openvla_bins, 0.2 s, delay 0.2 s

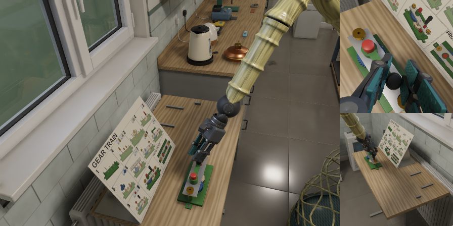R 106 164 1108, -47 82 32, -37 -52 77, 25. Camera 924, -6 -80 -60

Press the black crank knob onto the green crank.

128 124 126 128 128 128 34
